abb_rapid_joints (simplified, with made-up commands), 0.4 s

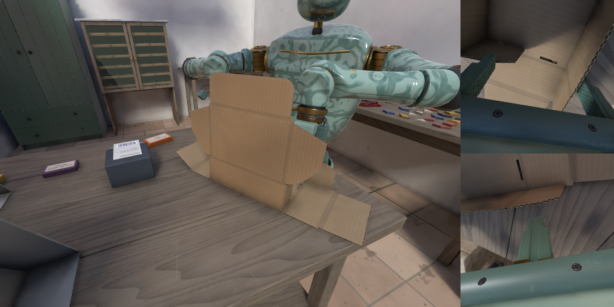R joints 98 48 -78 114 121 -96 97, 504 -140 96, 4 31 -95, -3 -95 -31, 0. L joints 102 31 -85 97 111 -108 11, 586 124 75, 18 -1 -98, -98 -1 -18, 105. Torso joints 171. Base. Camera 1064 239 365, -72 -50 -48, -57 82 -1
T_ROB_R: MoveAbsJ [98.5,47.6,-78.3,114.4,121.1,-95.5,96.6], v10, fine, tool0;
T_ROB_R: g_MoveTo 0.0;
T_ROB_L: MoveAbsJ [101.9,30.8,-84.7,96.9,111.2,-107.7,10.5], v10, fine, tool0;
T_ROB_L: g_MoveTo 104.6;
Set_torso [170.5];
Set_base [0.0,0.0,0.0];

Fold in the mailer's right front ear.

T_ROB_R: MoveAbsJ [93.8,47.8,-78.6,113.2,118.0,-92.3,92.8], v100, fine, tool0;
T_ROB_L: MoveAbsJ [101.0,30.0,-85.2,94.4,113.2,-107.9,9.1], v30, fine, tool0;
T_ROB_L: g_MoveTo 103.5;
Set_torso [169.5];
Set_base [-0.1,-0.1,0.0];
